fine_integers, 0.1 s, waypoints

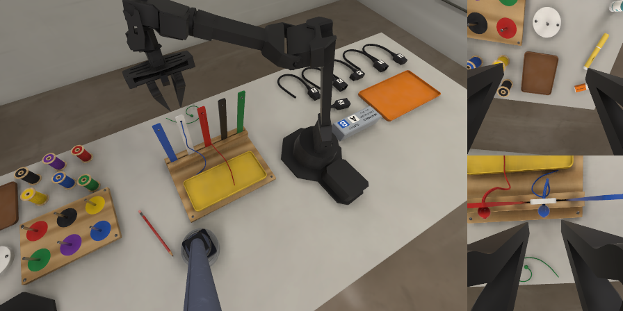R 292 -118 251, -24 2 -97, 9 100 -1, 26. L 301 470 321, -3 2 -100, -1 100 2, 66. Camera -105 -36 651, 41 -27 -87, -55 -84 0
29226,-11829,25097,-1380,-28971,-76,2572,30063,47041,32107,120,-31153,-283,6600

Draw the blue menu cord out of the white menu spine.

29247,-11804,23979,-1391,-29024,-231,2565,30041,47041,32119,130,-31148,-255,6600
